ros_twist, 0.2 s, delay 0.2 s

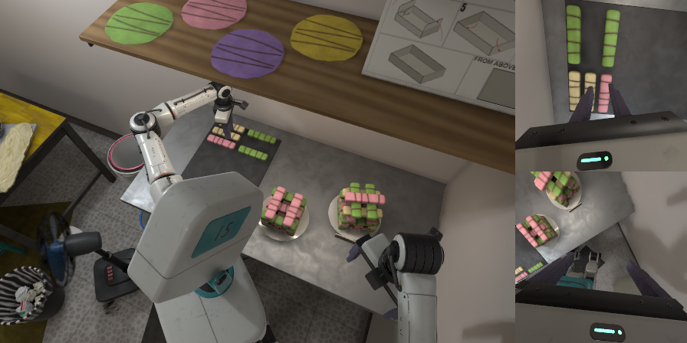R 383 -180 412, 0 0 -100, 0 -100 0, 128. L 348 610 93, 0 -1 -100, -61 -79 1, 36. Base. Camera 111 -200 1175, 20 46 -86, 89 -45 -3

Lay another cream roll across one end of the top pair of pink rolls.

right_twist: {linear: {x: 0.000, y: 0.000, z: 0.000}, angular: {x: 0.00, y: 0.00, z: 0.00}}
right_gripper: {position: 0.128}
left_twist: {linear: {x: -0.003, y: 0.074, z: -0.042}, angular: {x: 0.01, y: -0.01, z: -0.28}}
left_gripper: {position: 0.036}
cmd_vel: {linear: {x: 0.000, y: 0.000}, angular: {z: 0.00}}
